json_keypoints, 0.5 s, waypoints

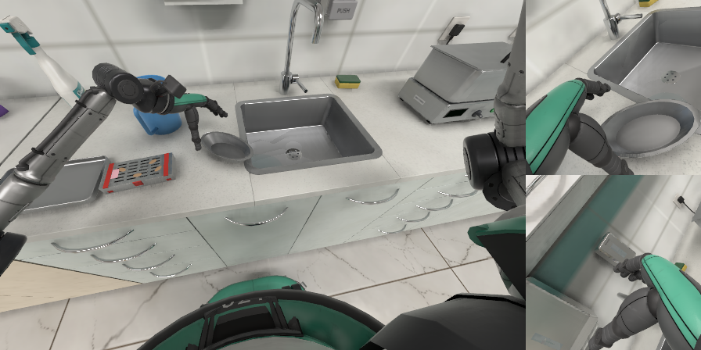R 487 -219 454, 90 44 1, 44 -90 0, 96, tips 15 -12 123, 21 106 124, 4 106 125, -13 107 122, -28 104 102. L 533 47 72, -7 -29 -95, -85 52 -9, 96, tips 8 18 120, 22 -116 120, 4 -120 123, -14 -121 116, -37 -121 88. Camera 120 -15 397, 58 -13 -80, -19 -98 2
{"right": {"points": [379.5, -271.7, 452.6, 461.8, -166.9, 453.7, 512.7, -271.1, 453.3], "thumb": [14.9, -12.0, 123.1], "index": [21.1, 105.6, 124.2], "middle": [3.9, 106.3, 125.3], "ring": [-12.6, 106.7, 121.6], "little": [-28.1, 104.4, 102.2]}, "left": {"points": [541.5, 81.7, 186.7, 483.4, 76.4, 66.9, 582.2, 16.6, 77.8], "thumb": [8.0, 17.6, 120.2], "index": [22.5, -116.2, 119.6], "middle": [4.0, -120.2, 122.7], "ring": [-14.2, -120.6, 116.0], "little": [-36.6, -121.5, 87.8]}}

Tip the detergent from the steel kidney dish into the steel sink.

{"right": {"points": [379.3, -271.8, 452.5, 461.6, -167.0, 453.7, 512.5, -271.2, 453.3]}, "left": {"points": [487.8, 100.3, 266.9, 429.4, 95.1, 147.1, 528.2, 35.2, 157.8], "thumb": [7.9, 17.4, 120.4], "index": [22.7, -119.9, 117.3], "middle": [4.1, -119.9, 123.0], "ring": [-14.4, -120.2, 116.1], "little": [-36.6, -121.6, 88.0]}}
